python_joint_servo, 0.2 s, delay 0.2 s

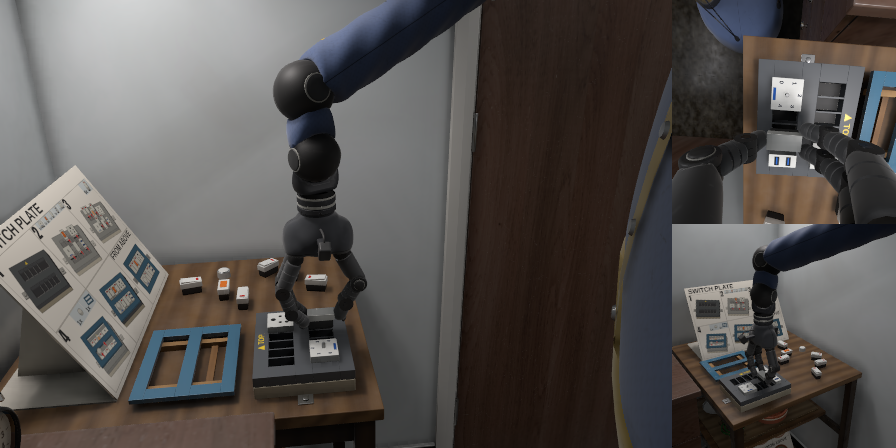R joints 86 56 -114 118 -66 -15 117, 589 -330 86, 0 1 -100, 84 54 1, 40, tips 0 -32 177, 15 30 178, -15 31 178. Torso joints 833. Base. Camera 194 372 567, 42 -82 -38, -89 -45 -3
arm.servo_j([1.505, 0.970, -1.997, 2.059, -1.151, -0.259, 2.042])
arm.gripper.move(0.040)
arm.move_thumb(0.000, -0.032, 0.177)
arm.move_index(0.015, 0.030, 0.178)
arm.move_middle(-0.015, 0.031, 0.178)
torso.move(0.833)
base.move(0.000, 0.000, 0.000)

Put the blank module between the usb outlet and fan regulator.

arm.servo_j([1.482, 0.964, -1.999, 2.041, -1.133, -0.271, 2.019])
arm.gripper.move(0.024)
arm.move_thumb(0.000, -0.025, 0.174)
arm.move_index(0.015, 0.025, 0.176)
arm.move_middle(-0.015, 0.026, 0.177)
